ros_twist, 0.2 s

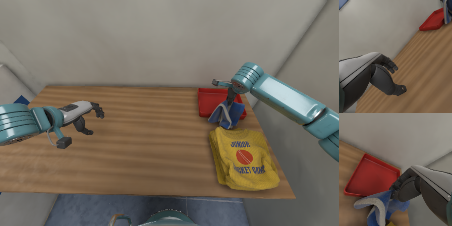R 587 -274 136, 0 0 -100, 87 -49 0, 0, tips 7 34 125, 21 46 124, 3 51 127. L 423 266 182, 16 -5 -99, -95 25 -17, 52, tips 15 -13 124, 21 -80 126, 4 -81 125. Base. Head 0 50. Camera 138 0 580, 64 0 -77, 0 -100 0

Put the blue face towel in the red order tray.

right_twist: {linear: {x: 0.110, y: -0.005, z: -0.041}, angular: {x: 0.00, y: -0.07, z: 0.00}}
right_gripper: {position: 0.000}
right_thumb: {thumb_x: 0.000, thumb_y: 0.000, thumb_z: 0.000}
right_index: {index_x: 0.000, index_y: 0.000, index_z: 0.000}
right_middle: {middle_x: 0.000, middle_y: 0.000, middle_z: 0.000}
left_twist: {linear: {x: 0.000, y: 0.000, z: 0.000}, angular: {x: 0.00, y: 0.00, z: 0.00}}
left_gripper: {position: 0.052}
left_thumb: {thumb_x: 0.000, thumb_y: 0.000, thumb_z: 0.000}
left_index: {index_x: 0.000, index_y: 0.000, index_z: 0.000}
left_middle: {middle_x: 0.000, middle_y: 0.000, middle_z: 0.000}
cmd_vel: {linear: {x: 0.000, y: 0.000}, angular: {z: 0.00}}
head: {pan: 0.00, tilt: 0.00}
